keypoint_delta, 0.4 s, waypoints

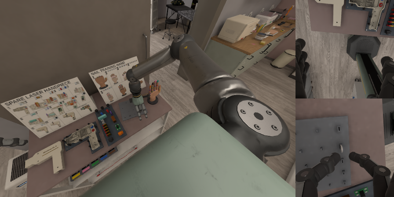R -65 674 402, 6 99 -14, 36 -16 -92, 14, tips 0 -17 145, 23 101 131, 0 15 146, -23 103 129. L -490 356 37, 0 100 0, 82 0 57, 126, tips 0 76 145, 23 -74 147, 0 -74 147, -23 -74 147. Base. Head -35 53. Camera 746, 0 80 60, 100 0 0

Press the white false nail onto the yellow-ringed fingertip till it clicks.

R499507500499501505502499497t500500500i500502498m500500500r500500500 L500500500 B500500500
